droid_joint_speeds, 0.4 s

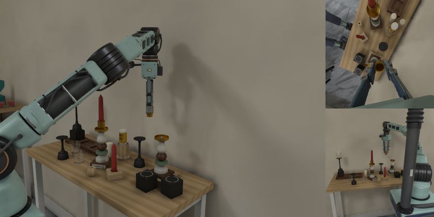R joints 20 54 74 51 -53 102 -102, 627 69 276, 0 -1 -100, 75 66 -1, 30. Torso joints 244. Base. Camera -158 -708 517, 73 65 -22, 67 -74 3

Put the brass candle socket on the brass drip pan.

[0.33, -0.02, 0.10, 0.10, 0.00, 0.02, -0.47, 1.00, 0.000, 0.000, 0.000, 0.000]
